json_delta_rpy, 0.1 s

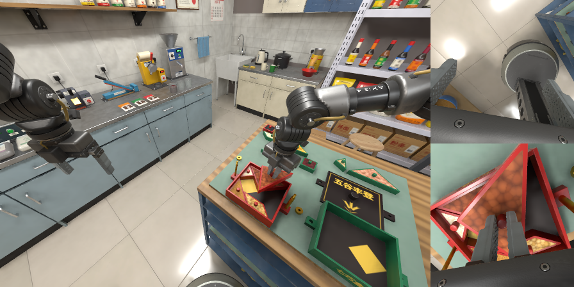R 474 -221 119, 0 0 -100, -81 -59 0, 13. L 393 365 243, 0 0 -100, 0 -100 0, 110. Base. Camera 134 0 571, 75 0 -66, 0 -100 0

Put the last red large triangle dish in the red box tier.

{"right": {"position": {"x": -15.0, "y": -0.1, "z": -0.5}, "rotation": {"roll": 0.1, "pitch": 0.1, "yaw": 6.1}, "grip": 0.00}}
